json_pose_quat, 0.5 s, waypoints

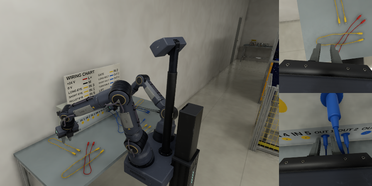R 721 -240 86, 73 0 -68, 0 -100 0, 26. L 408 408 253, 37 -7 -93, -21 -98 0, 26. Base. Camera -422 873 890, 53 -76 -37, -81 -58 2
{"right": {"position": [0.721, -0.240, 0.086], "rotation": [0.000, -0.917, 0.001, -0.399], "gripper": 0.026}, "left": {"position": [0.408, 0.408, 0.253], "rotation": [0.018, 0.976, -0.103, 0.190], "gripper": 0.026}, "base": [0.000, 0.000, 0.000]}

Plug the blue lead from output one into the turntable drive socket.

{"right": {"position": [0.633, -0.240, 0.127], "rotation": [0.000, -0.918, 0.003, -0.397]}}
